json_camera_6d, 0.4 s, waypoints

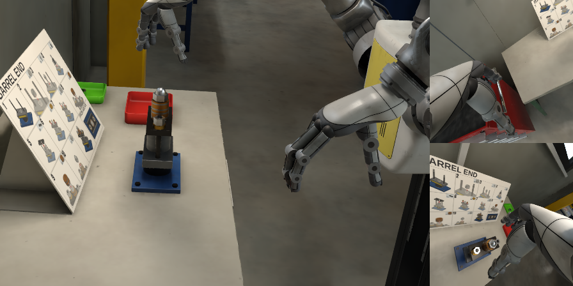R -112 -191 1334, 1 88 47, -69 -34 64, 104, tips 9 -10 133, 25 112 135, 6 113 135, -11 113 131. L 168 46 911, -8 89 44, 99 1 15, 104, tips 9 10 133, 25 -112 135, 7 -113 135, -11 -113 131. Base. Camera 750, 8 -89 -44
{"right": {"position": [-0.112, -0.191, 1.334], "rotation": [-0.725, 0.329, -0.605, -0.689, -0.339, 0.641], "gripper": 0.104, "thumb": [0.009, -0.010, 0.133], "index": [0.025, 0.112, 0.135], "middle": [0.006, 0.113, 0.135], "ring": [-0.011, 0.113, 0.131]}, "left": {"position": [0.168, 0.046, 0.911], "rotation": [-0.134, -0.451, 0.882, 0.988, 0.009, 0.154], "gripper": 0.104, "thumb": [0.009, 0.010, 0.133], "index": [0.025, -0.112, 0.135], "middle": [0.007, -0.113, 0.135], "ring": [-0.011, -0.113, 0.131]}, "base": [0.000, 0.000, 0.000]}

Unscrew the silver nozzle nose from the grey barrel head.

{"right": {"position": [-0.110, -0.210, 1.363], "rotation": [-0.930, 0.095, -0.355, -0.359, -0.441, 0.823], "gripper": 0.104, "thumb": [0.009, -0.010, 0.133], "index": [0.025, 0.112, 0.135], "middle": [0.007, 0.113, 0.135], "ring": [-0.011, 0.113, 0.131]}, "left": {"position": [0.168, 0.046, 0.911], "rotation": [-0.134, -0.451, 0.883, 0.988, 0.010, 0.155], "gripper": 0.104, "thumb": [0.009, 0.010, 0.133], "index": [0.025, -0.112, 0.135], "middle": [0.007, -0.113, 0.135], "ring": [-0.011, -0.113, 0.131]}, "base": [0.000, 0.000, 0.000]}
